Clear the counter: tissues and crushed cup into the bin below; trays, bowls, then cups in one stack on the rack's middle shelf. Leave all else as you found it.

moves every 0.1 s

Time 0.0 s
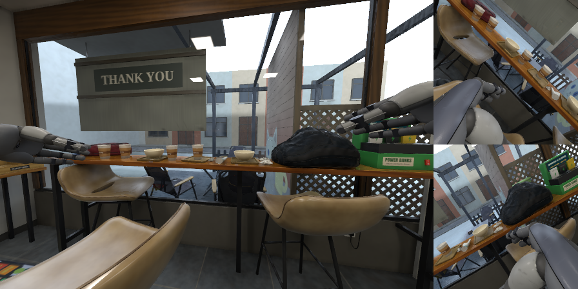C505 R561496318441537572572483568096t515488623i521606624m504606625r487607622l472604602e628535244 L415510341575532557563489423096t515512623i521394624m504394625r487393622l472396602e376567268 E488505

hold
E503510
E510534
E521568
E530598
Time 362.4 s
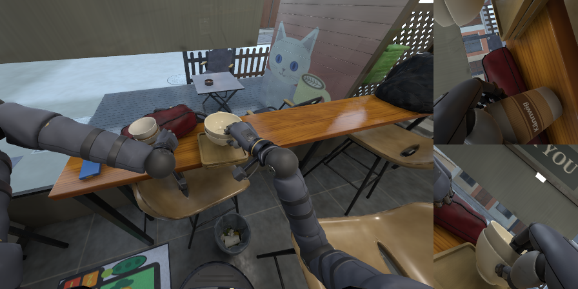C545 R509589346471576558459435564002t517538624i518558625m504553625r488555622l473562609e571628266 L444599347427553543450500414076t515499624i521409626m504407626r487408621l472409608e396534300 E500545

R499498498501501501500t497529486
hold
Rr500496498l500498499 Lt500488501m499503500r501503500
R500497498
Rt497529486
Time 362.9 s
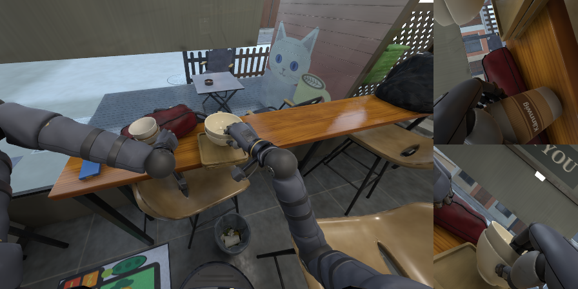C545 R509589346471576558459435565002t516538624i517558625m504553625r487554621l473562609e570628265 L444599347427553542450500414076t516499625i521409626m504407626r488408621l472409608e396534300 E500545

Rt496529486m501494497l500499500
hold
R500498499
R498504498503499498500
R495511498504499497500
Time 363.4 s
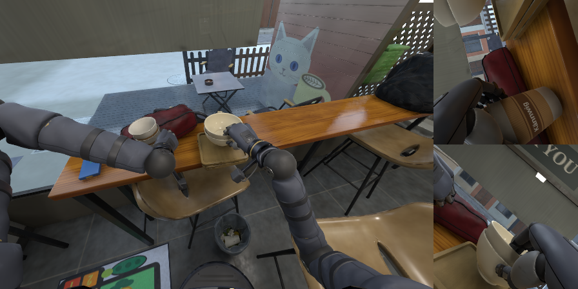C545 R508591346472576559457435563002t516538624i517558625m504553625r487554621l473562609e571628265 L444599347427553542450500414076t516499625i521409626m504407626r488408621l472409608e396534300 E500545

R495513498504499497500
R497510498t495528486
R499508498
R500507499i502481492
R500503499l501498500
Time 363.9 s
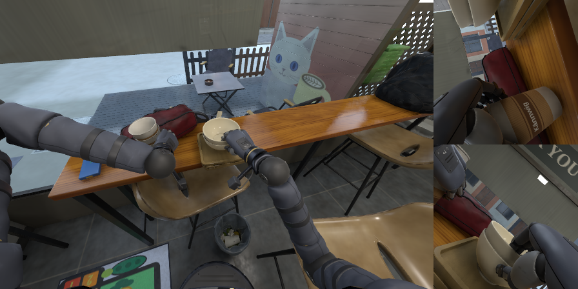C545 R507597346473575560456435562002t516538624i517558625m504553625r487554621l473562609e572630260 L444599347427553543450500414076t516499625i521409626m504407626r488408621l472409608e396534300 E500545

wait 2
R500500499500500500500i503480491l500498499
Rt495528487
hold
R500499500l500499500
R500500499500500500500m500494497
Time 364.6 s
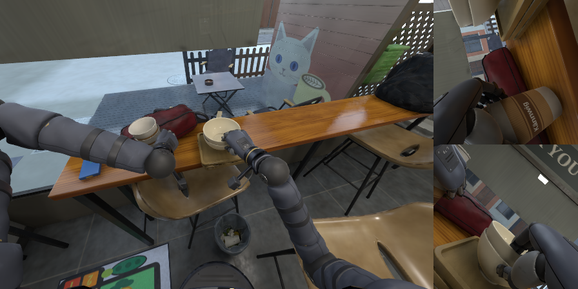C545 R507597346473576560456436562002t515538624i516558625m504553625r487554621l473561609e572630260 L444599347427553543450500414076t516499625i521409626m504408626r488408621l472409608e396534300 E500545

R500500499
Ri504479491l499499500
hold
Rt497521491i504483493m501496498r500497499
R500499499502500500500t499507497i502494498m500498499r500499500
R500498499t500499500i499501500m500501500r500501500l500501500 Lt500488500m500503500r500503501l500502501
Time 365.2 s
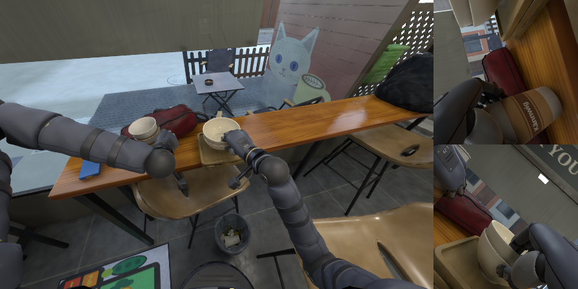C545 R507597346474576560456436562003t515538624i518558625m504554625r487555622l473561609e572630260 L444599347427553543450500414076t516499625i521409626m503408626r488408621l472409608e396534300 E500545

R500498499502500500500t499498500i498502500m500502500r500502500l500502500
R500499499t499497500i499503500m500503500r500504500l500503500
Rt499496500i499503500m500504500r500504500l500505500
Rt500487500i500511500m500514501r500511500l500510500 Lt498488501r500501500l501501500
Rt501481500i502513500m500517500r501514500l499517500
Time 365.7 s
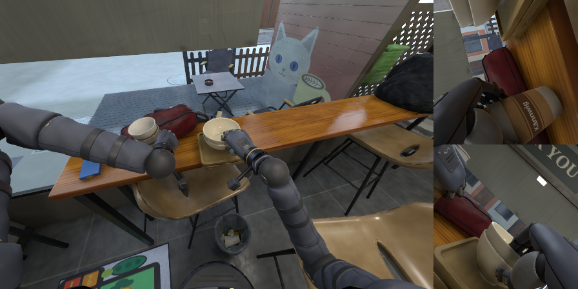C545 R507596346474575561456435561017t514531624i516565625m503561626r487561622l473568609e572630260 L444599347427553543450500414076t517499624i521409626m503408626r487409622l472410609e396534300 E500545

Ri503512500l500512500
R500499499499500500500t500492500m501509499r500511500l500505500
R501496498i503503500
R502486496497500499500
R503477493495500498500i502500500
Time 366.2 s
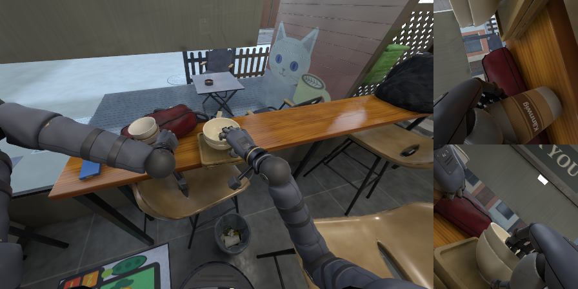C545 R507594345474576559455436563046t515516624i520577625m504577625r487578622l473580609e571629262 L444599347427553543450500414076t516499625i521409626m503408626r487408622l473410609e396534300 E500545

R503473492495500497500e501486533
R503473492495500497500e507481537
R504472492494501498500e504479537
R504474492494501498500e497481532
R502484494e495488519 Lt499488500m501503500l499501500
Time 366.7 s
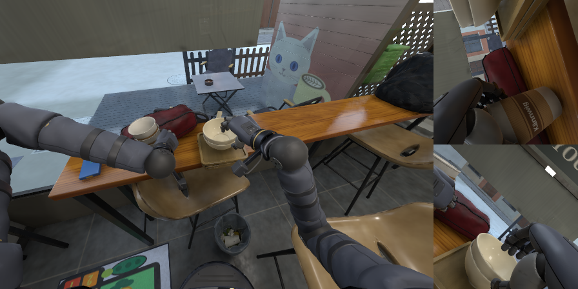C545 R509580341478583551453445569046t515516624i521577626m504577625r487578622l473579609e572620280 L444599347427553543450500414075t516499625i521409626m503408626r487408622l473410609e396534300 E500545

hold
hold
hold
R519490499499502500500 L502485500
R538481498498505500500 L505469501
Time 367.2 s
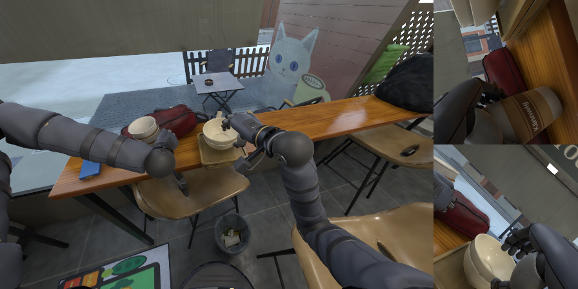C545 R512577340479584550454446570046t515516624i521577626m504577625r487578622l473579609e573618282 L444597347427553543450500414075t516499624i521409626m504408626r487408622l472410609e396533300 E500545

R548478497498507501500 L512459502500503500500
R549481497498508501500 L519456502500507500500e502474490
R548486498498508501500 L522453503500508501500e504472490
R548490498498508501500 L523453505500508500500e505475491
R549495498498508501500 L526459506500508500500e508479495
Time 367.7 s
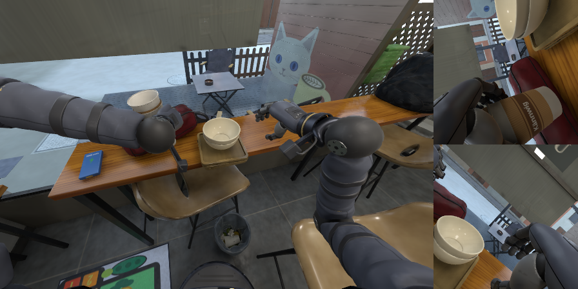C545 R538569339484585550465448578046t515516624i521577626m504577625r487578622l473579609e584613284 L453574349432553550441500419075t516499624i521409626m504408626r487408622l472410609e397520295 E500545

R551498497498508500500 L531465507500510500500e512482498
R551500497498508500500 L537475508500513500500e514488502
R551500498498508501500 L542484509500516500500e514494506
R551500498497508501500e531494477 L546493510500518500500e517498510
R550499498497508500500e533492476 L548499512500518500500e519501512
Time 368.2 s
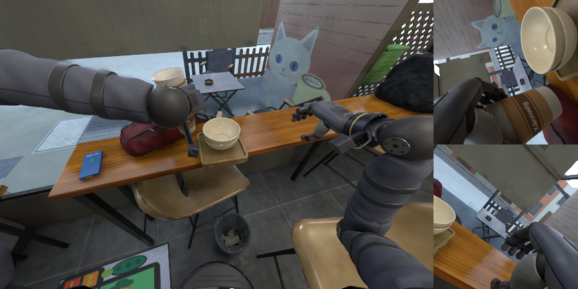C545 R566568337490587548478451584046t515516624i521577626m504577625r487578622l473579609e598612274 L474562354446553565422499437075t516498624i521409626m504408626r487408622l472410608e405514297 E500545

R551499498498508500500e523494480 L549500512501518499500e520503513
R551500498498508501500 L549501512501518499500e520505513
R550500498498508501500 L549501512500518500500e520506513
R546499498498507500500 L545501511500517500500e519506512
R529499498498504500500 L528500507500511499500
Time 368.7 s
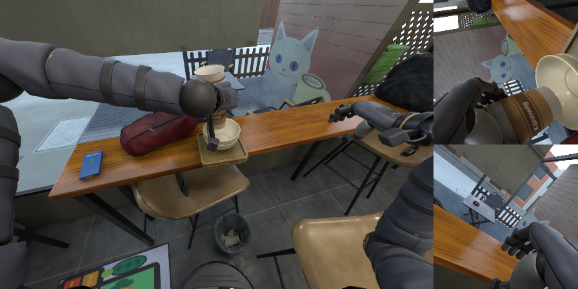C545 R593568336495589546490454588046t515516624i521577626m504577625r487578622l473579609e607610265 L501562360470553579406499465075t516498624i521409626m504408626r487408622l472410608e416516304 E500545

R511499499499502500500 L510500502
hold
L497500500
hold
L500500500500501500500
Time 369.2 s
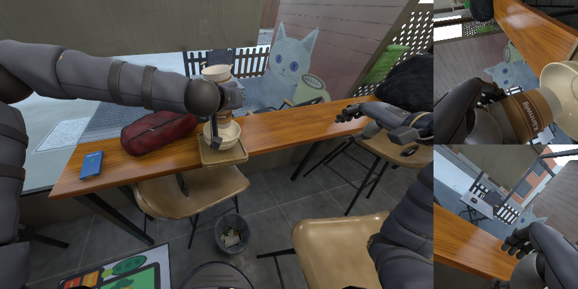C545 R596568336496589545492455589046t515516624i521577626m504577625r487578622l473579609e608609265 L504563361473553580405500468075t516499624i521409626m504408626r487408622l472410608e417517304 E500545

L502503500502501504500m499503500l501501501
L504509500504501511500
L504518500504500512500
L503527500502500507500
L501533500e508515509
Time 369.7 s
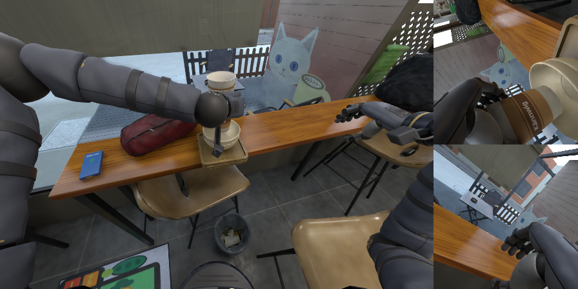C545 R595568336496589545492455589046t515516624i521577626m504577625r487578622l473579609e607609265 L505569361467546583406489469075t516499624i521409626m503408626r487408622l473410609e422518307 E500545

R499500500 L499534500e505516508
L498528500
L500521500t497488501l500501500
L501512499
L500505499
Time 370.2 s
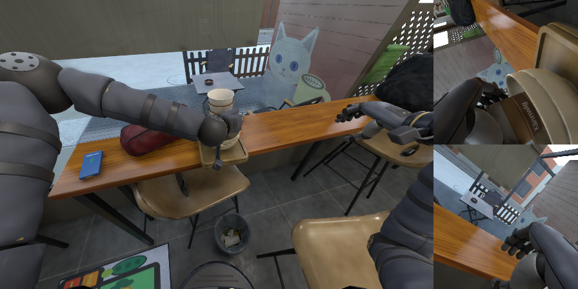C545 R595568336496589545492455589046t515516624i521577626m504577625r487578622l473579609e608609265 L505582362467546583406489469076t516500625i521410626m503409626r487409622l473411609e424525310 E500545

hold
Lt498486500i500504500m501501500r501501500l500498499
hold
L500501501t499493500i500502500m500501500l500499500
Lt500501500i500501500m499500500r499500500l500501500
Lt500502500i500499500m499499500r499498500l500499500
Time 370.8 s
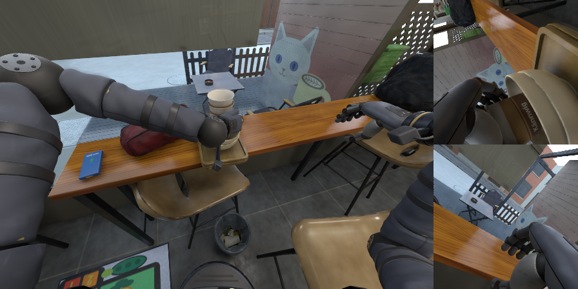C545 R595568336496589545492455589046t515516624i521577626m504577625r487578622l473579609e608609265 L505583361467546583406489469077t515501624i521409626m503408626r488409622l473411609e424525311 E500545

Lt500503500i500497500m500497500r500497500l500498499
Lt500503501i500496501m500496500r500496500
Lt500507500i500491500m500491500r500491500l499491496
Lt500508499i500492500m501489500r500488500l499489495
Li500492498l500491496
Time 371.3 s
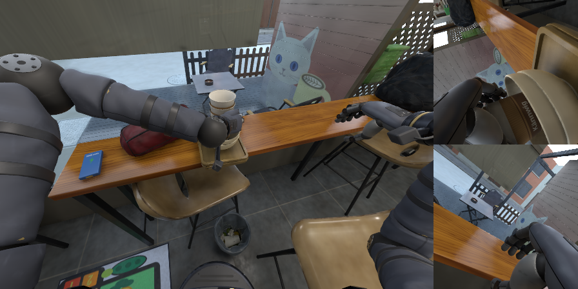C545 R595568336496589545492455589046t515516624i521577626m504577625r487578622l473579609e608609265 L505583362467546583406489469096t515509624i521399626m503398626r487398622l472402605e424525310 E500545

Ll500495498
Li500496499
Ll499498499
hold
hold
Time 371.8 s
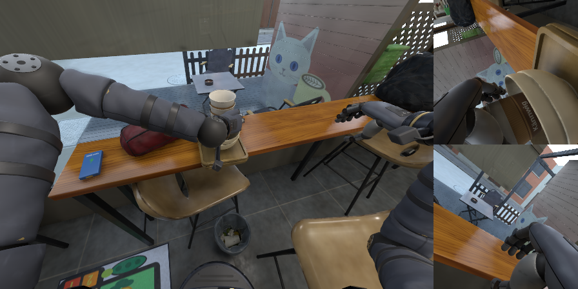C545 R595568336496589545492455589046t515516624i521577626m504577625r487578622l473579609e608609265 L505583362467546583406489469096t515512623i521395624m504394626r487394622l472396602e424525310 E500545

hold
Lm500499499
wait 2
L500499498
L503498492
L506495483
L509494477
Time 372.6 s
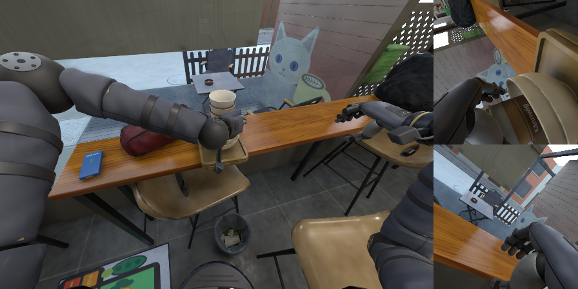C545 R595568336496589545492455589046t515516624i521577626m504577625r487578622l473579609e608609265 L507582358468546583406489469096t515512623i521395624m504394625r487394622l472396602e425524310 E500545

L510493475
L510493474e514491499
L510493475500499500500e515490499
L508495481e513492499
L504498490
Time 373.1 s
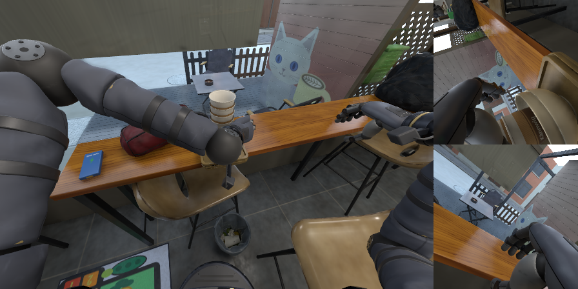C545 R595568336496589545492455589046t515516624i521577626m504577625r487578622l473579609e607609265 L511579346467546583406489468096t515512623i521395624m504393625r487394622l472396602e432521310 E500545

hold
hold
hold
hold
hold
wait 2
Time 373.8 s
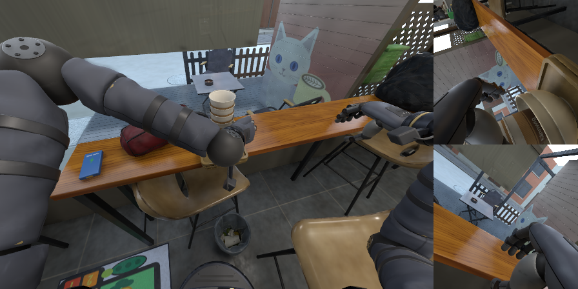C545 R595568336496589545492455589046t515516624i521577626m504577625r487578622l473579609e608609265 L512578345467546582406489468096t515512623i521395624m504393625r487394622l472396602e432520310 E500545

hold
hold
hold
L500500500
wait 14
B499500501
B492500504
B481500510
B467500517
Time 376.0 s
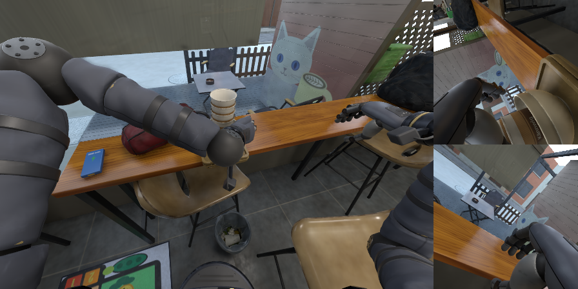C545 R595569336496589545492455589046t515516624i521577626m504577625r487578622l473579609e607609263 L512579345467546582406489468096t515512623i521395624m504393625r487394622l472396602e432520308 E500545

B456499524
R498497494 L498497494 B446499529
B440498531
B437498532
L501500500 B436498534
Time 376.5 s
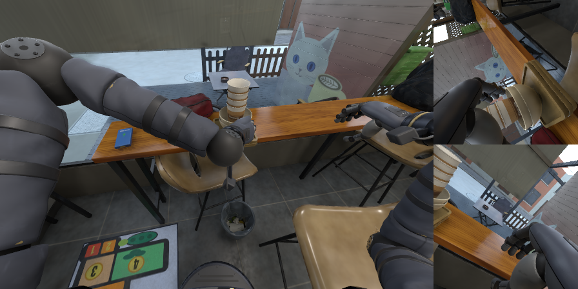C545 R595568336496589545492455589046t515516624i521577626m504577625r487578622l473579609e608609265 L512578345467546583406489468096t515512623i521395624m504393625r487394622l472396602e432520310 E500545

B437498533
B443498529
B452499524
B464499517
R502502504 L502502504 B476499512
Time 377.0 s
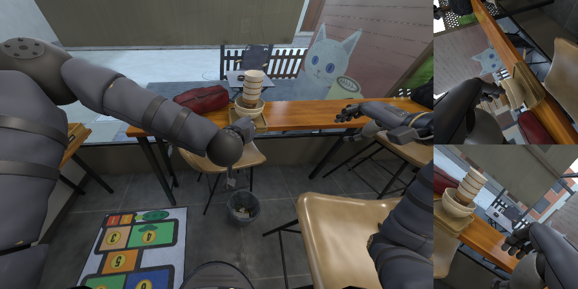C544 R595568336496589546492454589046t515516624i521577626m504577625r487578622l473579609e608609266 L512578345467545583406489468096t515512623i521395624m504393625r487394622l472396602e432520312 E500545

B489500505
B498500496
B502500489
B501500481
B500500474
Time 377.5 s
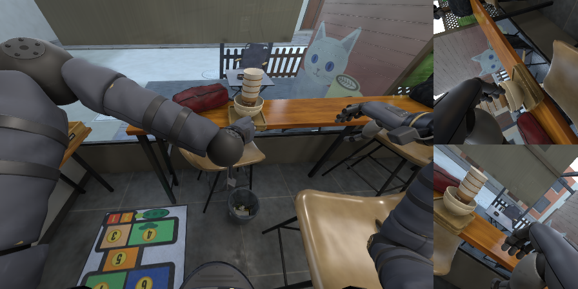C545 R595568336496589545492455589046t515516624i521577626m504577625r487578622l473579609e608609264 L512579345467546582406489468096t515512623i521395624m504393625r487394622l472396602e432520309 E500545

R502499497 L502499498 B500500466
B500500458
B500500451
B500500445
R500500499 B500500439
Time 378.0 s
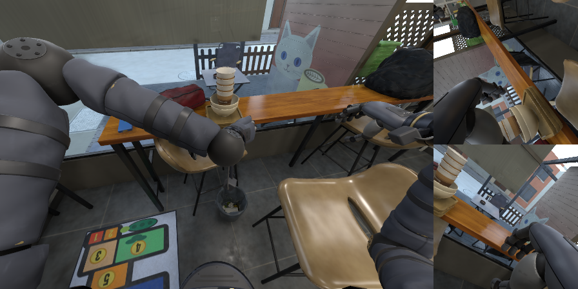C545 R596568336496589545492455589046t515516624i521577626m504577625r487578622l473579609e608609264 L512579345467546582406489468096t515512623i521395624m504393625r487394622l472396602e433520310 E500545

B500500433
L501499498 B500500428
B500500424
B500500421
R500500500 L500500500500501500500 B500500418
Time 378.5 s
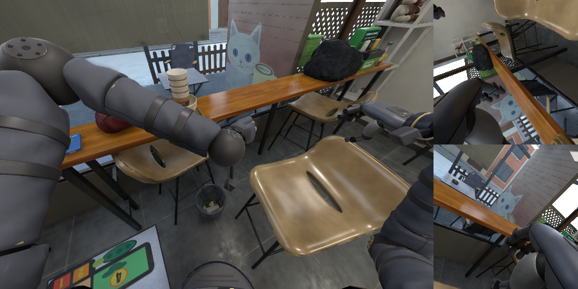C545 R596568336496589545492455589046t515516624i521577626m504577625r487578622l473579609e608609264 L512579345467546582406489468096t515512623i521395624m504393625r487394622l472396602e433520310 E500545

B500500417
B500500416
R500500499 B500500416
B500500416
B499500417
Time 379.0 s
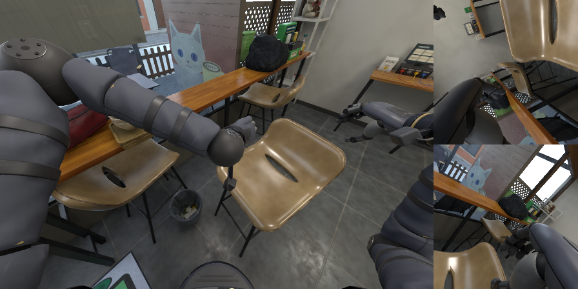C545 R596569335496589545492455589046t515516624i521577626m504577625r487578622l473579609e607609263 L512579344467546583406489469096t515512623i521395624m504393625r487394622l472396602e432520308 E500545

B499500419
B499500423
B500500427
B500500432
L498501500 B500500438
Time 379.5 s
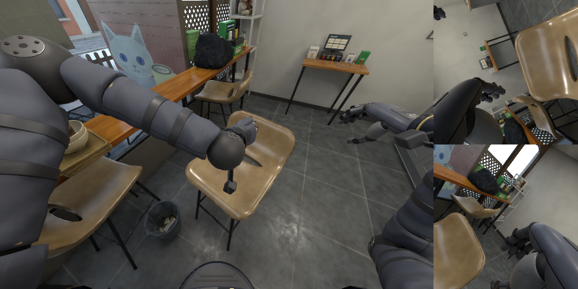C545 R596568333496589545492454589046t515516624i521577626m504577625r487578622l473579609e607610262 L512578342468546583406489469096t515512623i521395624m504393625r487394622l472396602e432520308 E500545

R497501502 B499500444
B499500450
B500500457
R498500502 B500500465
L499501503 B500500472
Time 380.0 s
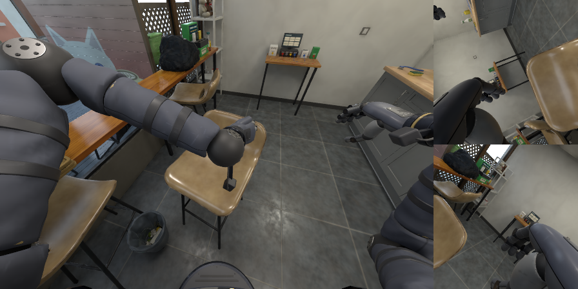C545 R596568336496589545492454589046t515516624i521577626m504577625r487578622l473579609e608609265 L512578345467546583406489469096t515512623i521395624m504393625r487394622l472396602e432520311 E500545

B501500480
L499500500500499500500 B501500488
R498499500 L498499499
hold
hold
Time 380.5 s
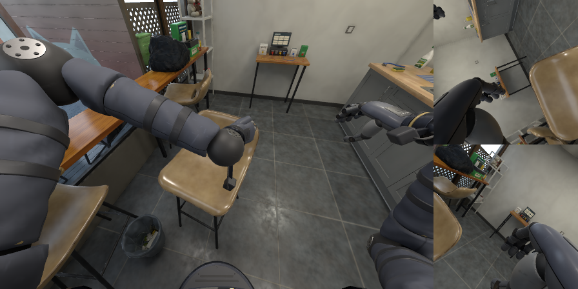C545 R595568336496589545492455589046t515516624i521577626m504577625r487578622l473579609e607609265 L512578345467546582406489468096t515512623i521395624m504393625r487394622l472396602e432520310 E500545

R500500500
hold
hold
L500500499
hold
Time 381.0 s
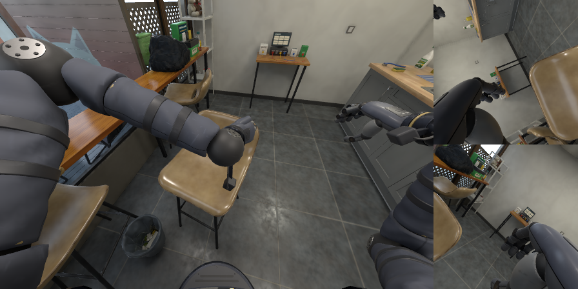C545 R595568336496589545492455589046t515516624i521577626m504577625r487578622l473579609e607609265 L512578345467546582406489468096t515512623i521395624m504393625r487394622l472396602e432520310 E500545

hold
hold
hold
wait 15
E503500
E520497
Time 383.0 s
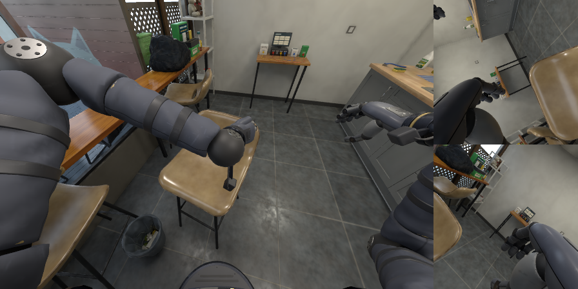C545 R596568335496589545492455589046t515516624i521577626m504577625r487578622l473579609e608609264 L513579345467546583406489469096t515512623i521395624m504393625r487394622l472396602e433520310 E500545

E550492
E585487
E613482
E625481
E620481
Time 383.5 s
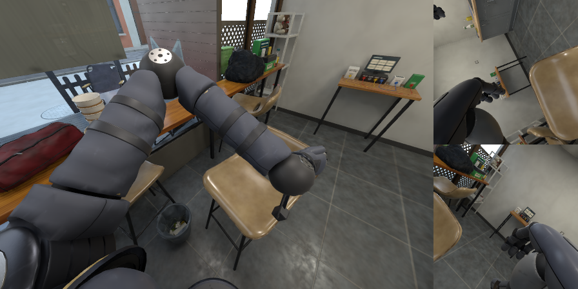C540 R635570276518589542536455582046t515516624i521577626m504577625r487578622l473579609e611611207 L566580324510546588402489517096t515512623i521395624m504393625r487394622l472396602e479522331 E529541

E598485
E563490
hold
hold
hold
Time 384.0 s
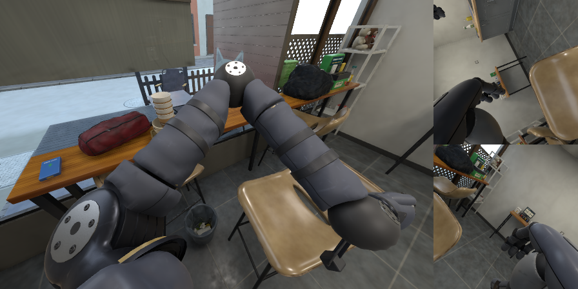C538 R642571236529589535557455569046t515516624i521577626m504577625r487578622l473579609e600612176 L589581301535546582411489544096t515512623i521395624m504393625r487394622l472396602e508523332 E545538

hold
hold
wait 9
L489505518504499507500t500491501i500508501m500509500r500508499l501506503
L478510535509499513500m500513500r500511499l501509505
L473511543510499516500t499492500i500507500m500506500r500510500e475490511
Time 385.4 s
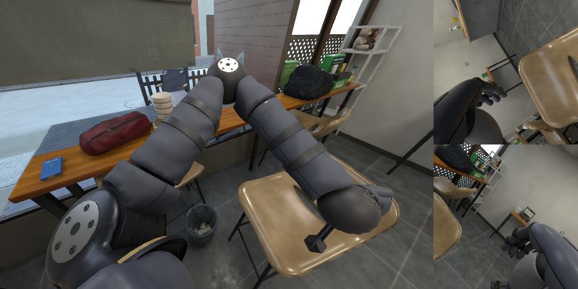C538 R642571235529589535557455568046t515516624i521577626m504577625r487578622l473579609e600612176 L583584310529542586413474542086t516504624i521402625m504404625r488403621l472403606e504522335 E545538

L473512543510498516500t499495500i500505500m500505500l500503501e477490509
L474511543510498516500t500495501i500503501m500502501r500502500l500501500e479491507
L474512542510498516500t500498500i500502500m500503500e481493505
L474512542510498516500
L474512542510498516500t500501500
